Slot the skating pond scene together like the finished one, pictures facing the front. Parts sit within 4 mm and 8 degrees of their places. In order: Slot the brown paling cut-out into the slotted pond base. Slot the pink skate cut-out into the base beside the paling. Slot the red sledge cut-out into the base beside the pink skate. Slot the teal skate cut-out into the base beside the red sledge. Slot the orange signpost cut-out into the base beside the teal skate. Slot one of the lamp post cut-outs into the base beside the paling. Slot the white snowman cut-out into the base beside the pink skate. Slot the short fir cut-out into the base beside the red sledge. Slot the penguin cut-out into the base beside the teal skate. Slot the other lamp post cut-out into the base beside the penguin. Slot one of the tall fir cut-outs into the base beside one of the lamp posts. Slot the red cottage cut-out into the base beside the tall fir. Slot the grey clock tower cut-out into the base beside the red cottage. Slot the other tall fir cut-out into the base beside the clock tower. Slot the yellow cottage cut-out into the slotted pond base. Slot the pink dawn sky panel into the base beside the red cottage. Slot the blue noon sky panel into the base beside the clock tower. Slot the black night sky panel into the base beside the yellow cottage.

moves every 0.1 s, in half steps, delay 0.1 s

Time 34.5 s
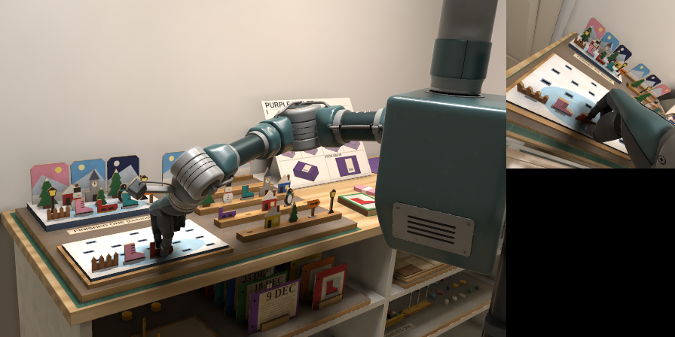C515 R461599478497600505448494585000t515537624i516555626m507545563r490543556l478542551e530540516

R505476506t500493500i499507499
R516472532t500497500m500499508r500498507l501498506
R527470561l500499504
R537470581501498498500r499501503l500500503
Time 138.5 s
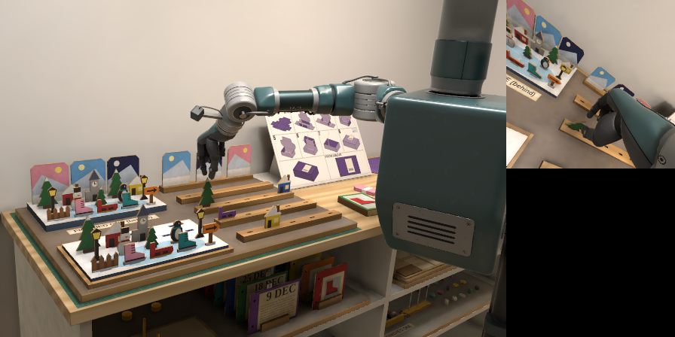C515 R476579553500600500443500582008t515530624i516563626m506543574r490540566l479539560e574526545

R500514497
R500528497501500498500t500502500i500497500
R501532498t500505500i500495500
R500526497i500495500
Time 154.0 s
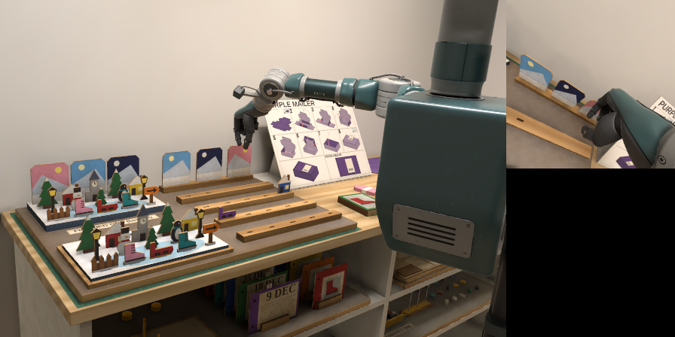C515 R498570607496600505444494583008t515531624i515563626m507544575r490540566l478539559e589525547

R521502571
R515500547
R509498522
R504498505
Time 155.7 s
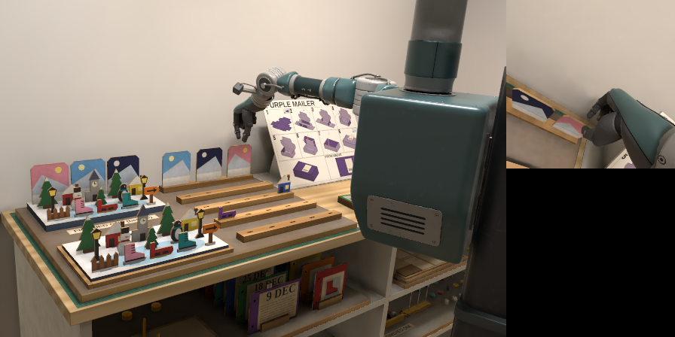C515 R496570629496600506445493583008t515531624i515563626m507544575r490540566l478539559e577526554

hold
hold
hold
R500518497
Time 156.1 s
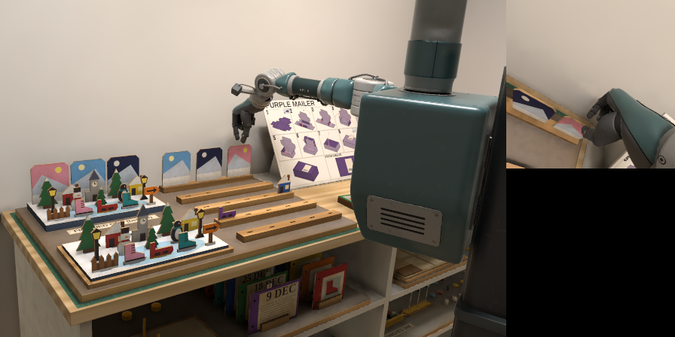C515 R494571630496600506444493583008t515531624i515563626m507544575r490540566l478539559e576526554

R497540500t500502500i500497500
R498544499t500504500i501495500
R500534497500500500500i501494500
R502520494t500504500i501494500
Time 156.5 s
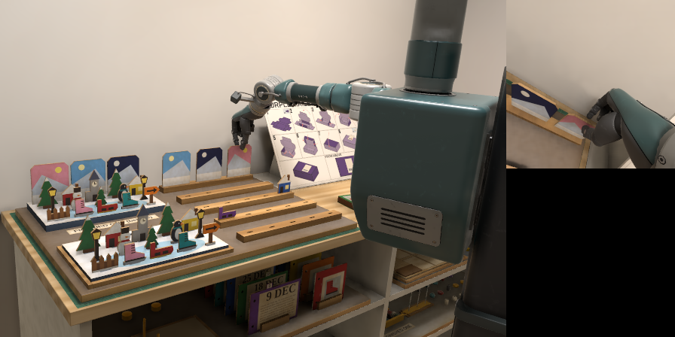C515 R494578630496600506444493583005t515532624i516561626m507544575r490540566l478539559e574529554

R501508496t499504500i500495500
R501502496i500494500
R501502496t500504500
Rt500504500
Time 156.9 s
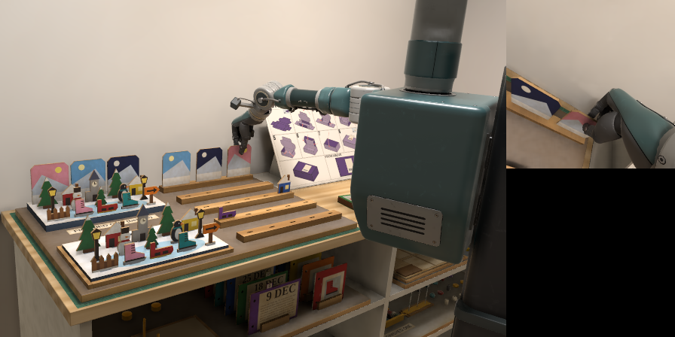C515 R494581630496600506444493583000t515537624i516554626m507544575r490540566l478539559e574530554

Rt501503499i501495498m500500499
Rt501507497i502491496m500500497r500500498l501500498
Rt501511496i502487495r500500497
Rt501511496i502489496m500500497l501501497
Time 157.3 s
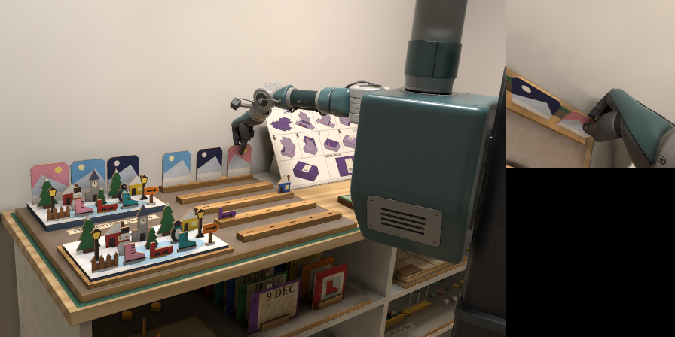C515 R494582630496600506444493583000t515537624i517552626m507544573r490540566l478539559e574530554

Rm500500497r500500497
R502496494m500500497r500500497l501501498
R500496493m500500497l500500498
Rm500500497r500500497l500500498
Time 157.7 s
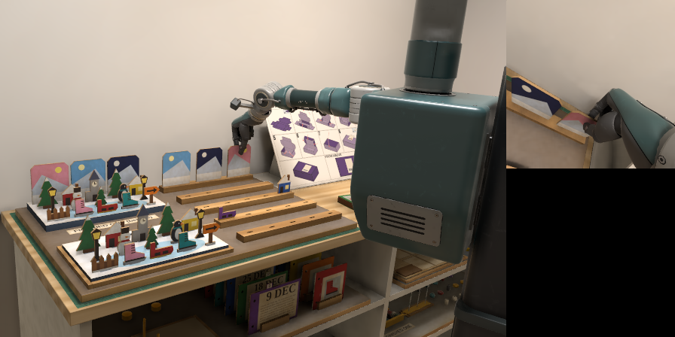C515 R494582630496600506444493583000t515538624i517552626m507544569r490540562l479540556e574530554

hold
Rm500500497r500501497l500501498
hold
R501488496t502510497m500500497r500501498l500501498
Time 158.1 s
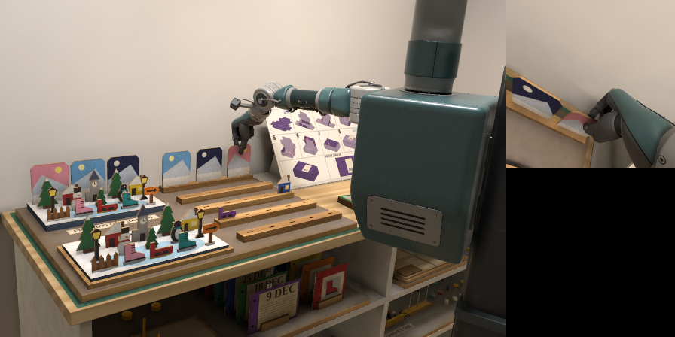C515 R494582630496600506444493583000t515538624i517552626m507544566r490541559l478541553e575530554

R501474496
R501448496
R502422494m500501499r500501499l500501499
R498404486
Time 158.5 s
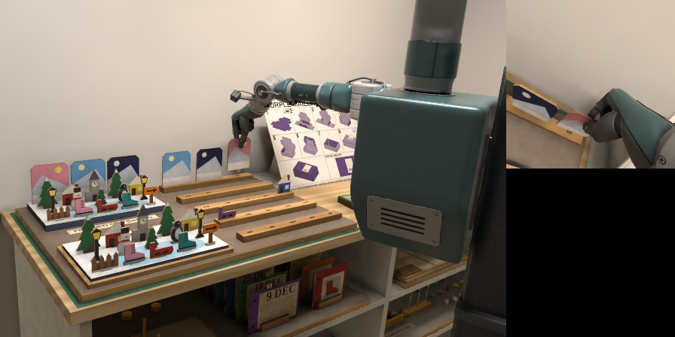C515 R494574630496600506444493583000t515538624i517552626m507544563r490541557l478541552e575528554

R489398474
R480402457
R470414440498500499500
R464428425
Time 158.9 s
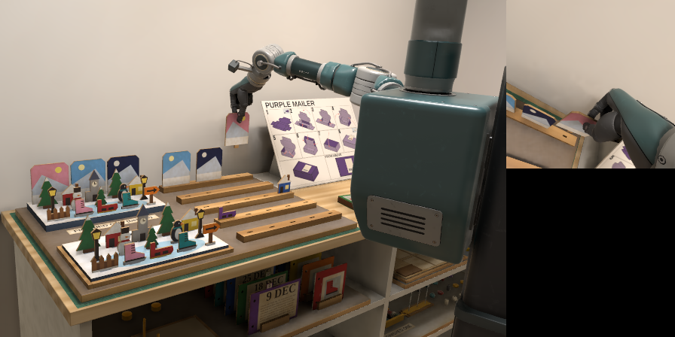C515 R491553623496600506444493583000t515538624i517552626m507545563r490542556l478542551e575520554

R459442416498502499500
R455452410
R453462406
R453470404498502499500
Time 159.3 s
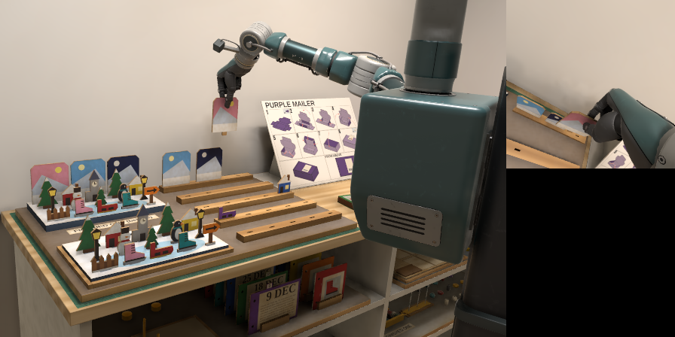C515 R481541605497600505445494583000t515538624i517552626m507545563r490542556l478542551e573514553

R451474402
R451478402498502499500
R451484402e461476485
R451488402498502499500e455478483
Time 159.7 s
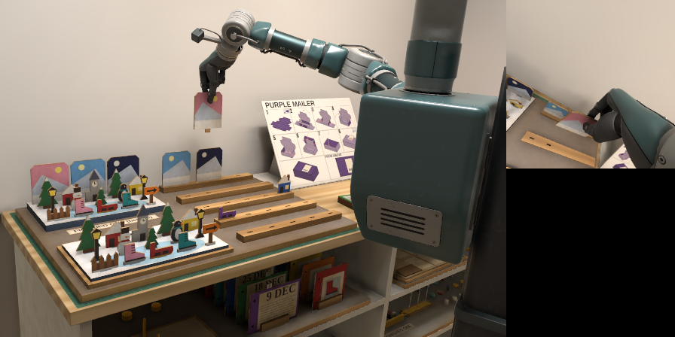C515 R471536584498600504447495584000t515538624i517552626m507545563r490542556l478542551e567510551

R452488401498502499500
R451492400498502499500
R450496401498502499500
R450498401
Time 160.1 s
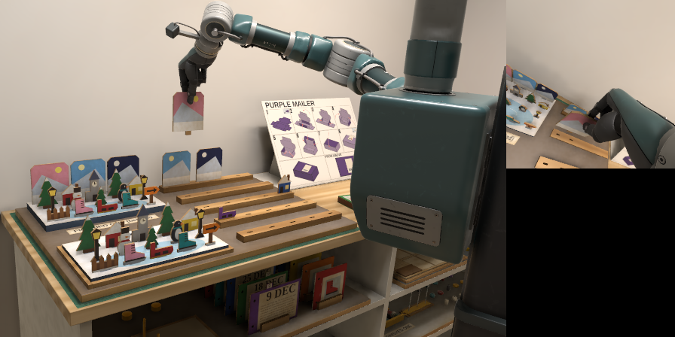C515 R460534563498600504448496585000t515538624i517552626m507545563r490542556l478542551e557506547

R451502402498502499500
R451504402
R451508402498502499500
R452512401
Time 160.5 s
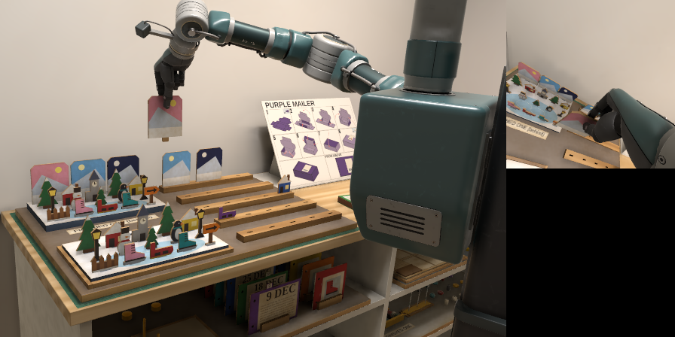C515 R449535542499600503449497586000t515538624i517552626m507545563r490542556l478542551e544504540

R452516401498500499500
R453518404t503511496r500501499
R452524405498502499500
R453530406
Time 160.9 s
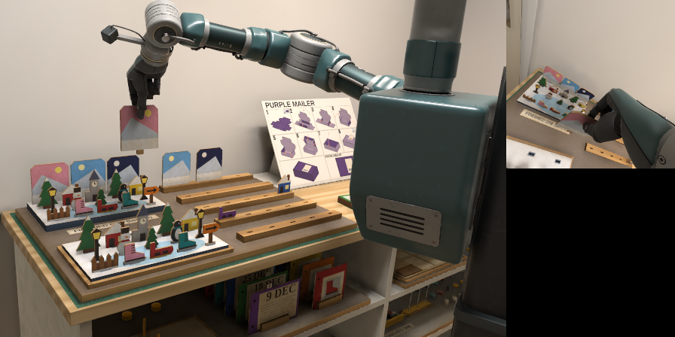C515 R438539521500600502450498586000t516538624i517552626m507545563r490543556l478542551e531503529

R453536406
R455542410
R459554416
R466568426
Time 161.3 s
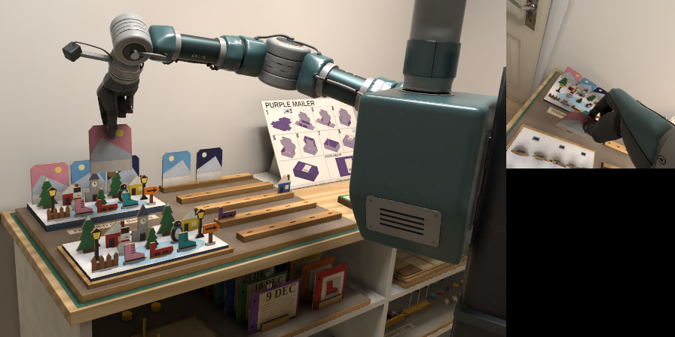C515 R428548502501600502450499587000t516538624i517552626m507545563r490543556l478542551e518506515

R472580438
R480588457
R489590474
R497576488e490560493
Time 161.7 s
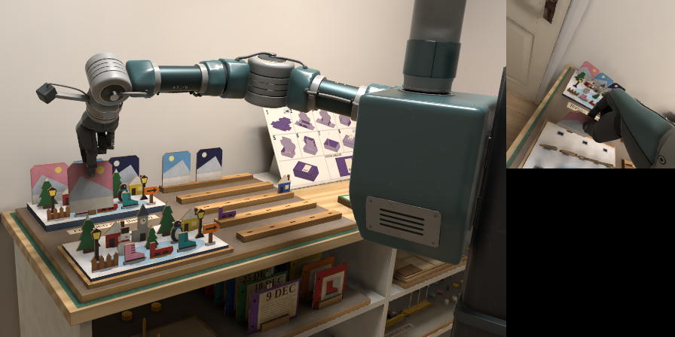C515 R422566490501600502450499587000t516538624i517552626m507545563r490543556l478542551e510515505

R501552496e497552500
R503530500e497534500
Re497512498
R502502497
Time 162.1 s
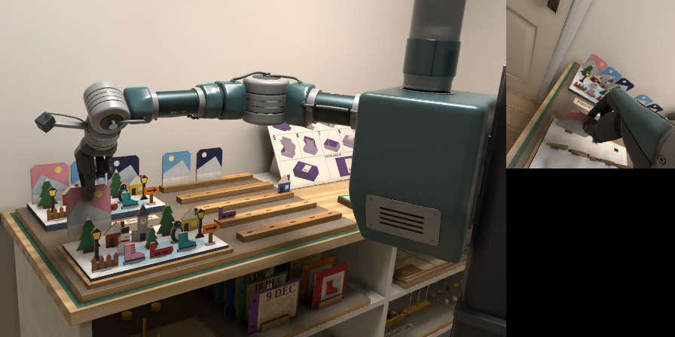C515 R421576489501600502450499587000t516538624i517552626m507545563r490543556l478542551e509525504

hold
hold
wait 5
R503500502
hold
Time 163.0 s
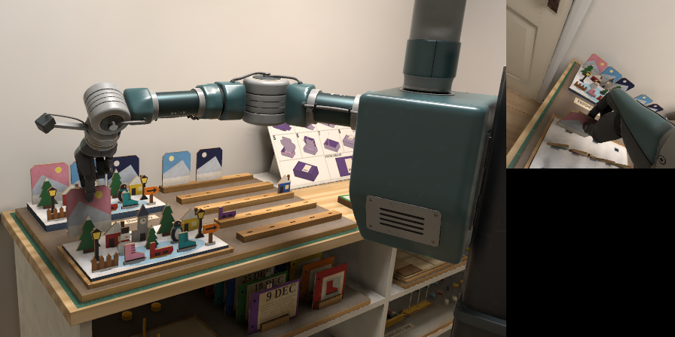C515 R421576489500600502450499587000t516538624i517552626m507545563r490543556l478542551e509525504

hold
hold
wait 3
R501502498
R500506500500498500500
